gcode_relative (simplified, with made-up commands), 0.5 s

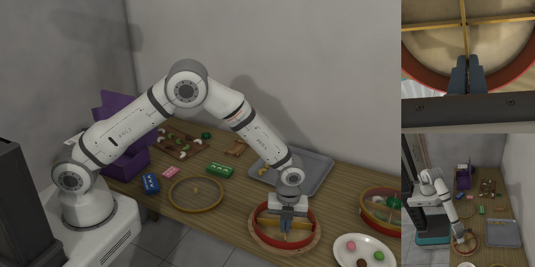R 341 -518 48, 2 0 -100, 32 -95 1, 3. Base. Camera -420 -696 835, 74 45 -51, 50 -87 -4

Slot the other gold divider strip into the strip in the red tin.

G91 G1 X0.2 Y0.3 Z-19.6 A0.0 B0.0 C0.0 S0.0
